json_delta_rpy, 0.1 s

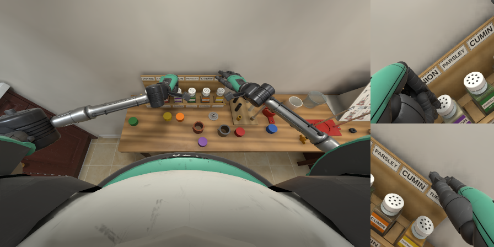R 486 -197 951, 29 15 -95, 94 17 31, 16, tips 59 102 75, 26 141 100, 4 125 124, -17 137 105, -40 117 90. L 488 43 957, 32 -13 -94, -93 16 -34, 0, tips 21 -44 80, 17 -47 124, 6 -43 74, -10 -40 66, -22 -39 60. Base. Head 0 63. Camera 64 -1 1434, 45 0 -90, 0 -100 0

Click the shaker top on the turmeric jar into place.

{"right": {"grip": 0.00, "thumb": {"thumb_x": -5.8, "thumb_y": -12.8, "thumb_z": 5.1}, "index": {"index_x": -3.5, "index_y": -30.9, "index_z": 9.1}, "middle": {"middle_x": -0.2, "middle_y": -41.5, "middle_z": -2.9}, "ring": {"ring_x": 1.8, "ring_y": -34.4, "ring_z": 5.1}, "little": {"little_x": 3.3, "little_y": -19.1, "little_z": 7.2}}, "base": {"forward": 0.2, "left": 0.0, "turn_left": 0.1}}
